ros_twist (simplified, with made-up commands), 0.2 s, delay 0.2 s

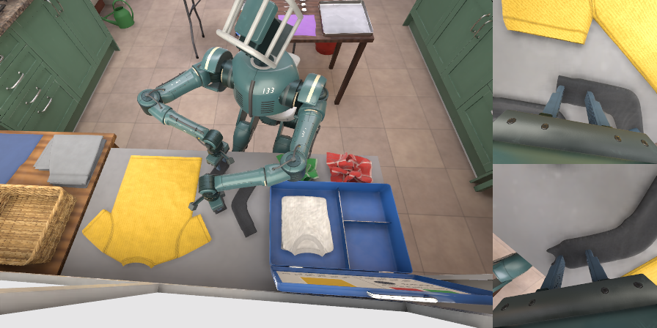R 354 -67 800, 0 0 -100, 100 -8 0, 40. L 533 11 808, 0 -1 -100, -62 -78 1, 40. Base. Camera 716 290 1725, -39 -24 -89, -44 90 -5

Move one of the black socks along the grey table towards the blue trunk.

right_twist: {linear: {x: 0.000, y: 0.000, z: -0.012}, angular: {x: 0.00, y: 0.00, z: 0.00}}
right_gripper: {position: 0.040}
left_twist: {linear: {x: 0.000, y: 0.000, z: -0.012}, angular: {x: 0.00, y: 0.00, z: 0.00}}
left_gripper: {position: 0.040}
cmd_vel: {linear: {x: 0.000, y: 0.000}, angular: {z: 0.00}}
